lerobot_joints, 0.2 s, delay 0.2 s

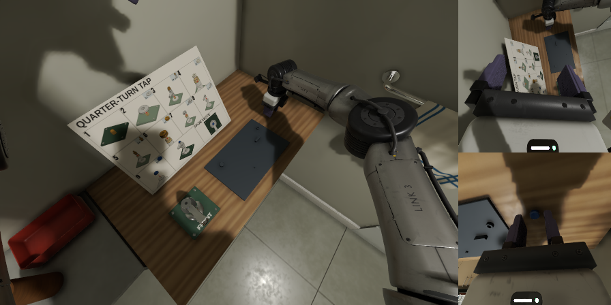R joints 91 18 -115 45 -71 73 -20, 706 -219 37, 0 0 -100, 70 -71 0, 34. L joints 98 26 -40 93 -95 100 -4, 530 104 518, 48 -54 -70, -87 -42 -27, 94. Torso joints 263. Base. Head -4 62. Camera 225 -5 574, 47 -4 -88, -8 -100 0
{"right_j1.pos": 90.8, "right_j2.pos": 17.6, "right_j3.pos": -114.9, "right_j4.pos": 44.7, "right_j5.pos": -71.5, "right_j6.pos": 73.4, "right_j7.pos": -20.3, "right_grip.pos": 36, "left_j1.pos": 98.4, "left_j2.pos": 25.8, "left_j3.pos": -40.1, "left_j4.pos": 92.6, "left_j5.pos": -95.4, "left_j6.pos": 99.6, "left_j7.pos": -3.8, "left_grip.pos": 100, "t1.pos": 263.4, "forward.pos": 0.0, "left.pos": 0.0, "turn_left.pos": 0.0, "pan.pos": -4.4, "tilt.pos": 61.6}

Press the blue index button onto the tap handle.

{"right_j1.pos": 88.7, "right_j2.pos": 16.7, "right_j3.pos": -114.8, "right_j4.pos": 42.5, "right_j5.pos": -71.8, "right_j6.pos": 72.2, "right_j7.pos": -21.2, "right_grip.pos": 36, "left_j1.pos": 98.4, "left_j2.pos": 25.8, "left_j3.pos": -40.1, "left_j4.pos": 92.6, "left_j5.pos": -95.4, "left_j6.pos": 99.6, "left_j7.pos": -3.8, "left_grip.pos": 100, "t1.pos": 263.4, "forward.pos": 0.0, "left.pos": 0.1, "turn_left.pos": 0.0, "pan.pos": -4.2, "tilt.pos": 61.5}
